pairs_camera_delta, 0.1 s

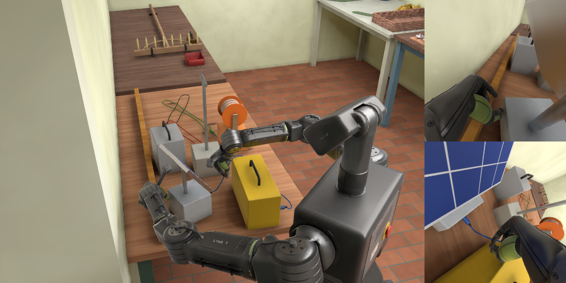R 50 126 1593, 32 75 58, -65 -27 71, 0, tips 16 40 122, 17 55 123, 6 43 73, -10 40 65, -22 39 58. L -180 200 1555, 45 37 81, 76 31 -56, 16, tips 14 -25 124, 15 -69 125, 6 -44 75, -10 -40 66, -21 -39 60. Base. Camera 1891, -3 -85 -53

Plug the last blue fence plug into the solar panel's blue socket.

R: position x=+3 y=+0 z=+3 rotation rx=+2.0 ry=+0.5 rz=-0.6 thumb thumb_x=+0 thumb_y=+0 thumb_z=+0 index index_x=+0 index_y=+1 index_z=+0 middle middle_x=+0 middle_y=+0 middle_z=+0 ring ring_x=+0 ring_y=+0 ring_z=+0 little little_x=+0 little_y=+0 little_z=+0 | L: position x=+2 y=-3 z=+4 rotation rx=-0.1 ry=+0.4 rz=+0.1 grip=+1 thumb thumb_x=+2 thumb_y=+1 thumb_z=+0 index index_x=+0 index_y=+0 index_z=+0 middle middle_x=+0 middle_y=+1 middle_z=+0 ring ring_x=+0 ring_y=+0 ring_z=+1 little little_x=+1 little_y=+0 little_z=+0
